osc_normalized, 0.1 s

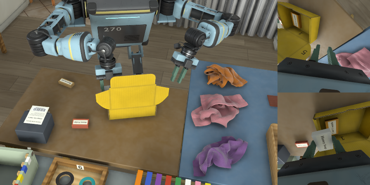R 546 -89 115, 24 3 -97, -6 100 1, 53. L 525 214 136, 32 -37 -87, -4 91 -41, 26. Camera 1501 -100 1033, -71 10 -70, 12 99 2

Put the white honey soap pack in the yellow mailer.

[0.002, 0.151, 0.004, -0.003, 0.005, -0.017, 0.08, 0.000, 0.000, 0.000, 0.000, 0.000, 0.000, 0.53]
